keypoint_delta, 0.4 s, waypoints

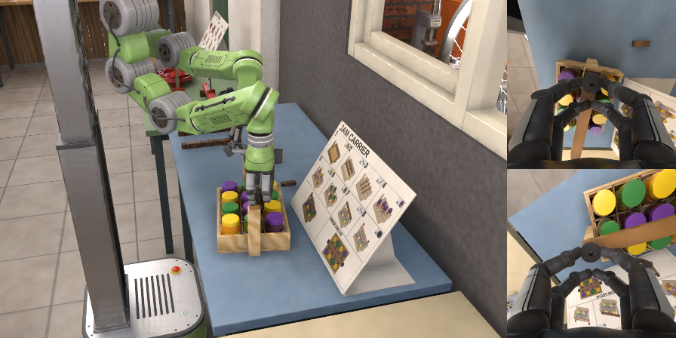R 15 659 1052, 1 100 -1, 19 0 98, 22, tips 18 -19 146, 18 18 146, -18 8 142, -18 -6 142. L -17 659 1308, 0 100 -1, 97 0 23, 22, tips 19 19 146, 18 -19 146, -18 -7 142, -18 6 142. Base. Camera 841, 0 48 88, 100 1 0

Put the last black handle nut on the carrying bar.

R493501489482500526514500468t500510496i500486495m500499499r500501499 L485500504478500475518500528t500491497i500513496m500501500r500499500 B500500500
